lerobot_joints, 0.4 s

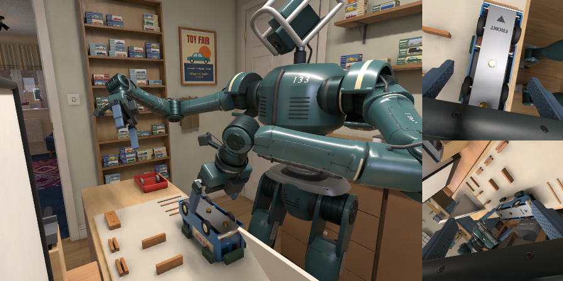R joints 65 57 -46 88 -71 82 64, 523 -243 265, 18 69 -70, -52 -54 -66, 110. L joints 66 34 -71 104 -92 74 -33, 423 20 123, -7 -49 -87, -99 13 0, 110. Torso joints 450. Base. Camera 773 432 390, -63 -75 -21, -76 64 -2
{"right_j1.pos": 65.5, "right_j2.pos": 56.6, "right_j3.pos": -45.7, "right_j4.pos": 88.2, "right_j5.pos": -70.5, "right_j6.pos": 82.3, "right_j7.pos": 64.2, "right_grip.pos": 100, "left_j1.pos": 66.1, "left_j2.pos": 33.8, "left_j3.pos": -71.2, "left_j4.pos": 104.3, "left_j5.pos": -92.2, "left_j6.pos": 74.0, "left_j7.pos": -33.0, "left_grip.pos": 100, "t1.pos": 449.5, "forward.pos": 0.0, "left.pos": 0.0, "turn_left.pos": 0.0}

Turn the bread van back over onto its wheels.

{"right_j1.pos": 65.5, "right_j2.pos": 56.6, "right_j3.pos": -45.7, "right_j4.pos": 88.1, "right_j5.pos": -70.5, "right_j6.pos": 82.3, "right_j7.pos": 64.2, "right_grip.pos": 100, "left_j1.pos": 64.7, "left_j2.pos": 32.4, "left_j3.pos": -72.2, "left_j4.pos": 103.3, "left_j5.pos": -94.2, "left_j6.pos": 72.4, "left_j7.pos": -33.0, "left_grip.pos": 91, "t1.pos": 449.5, "forward.pos": -0.1, "left.pos": -0.2, "turn_left.pos": 0.0}
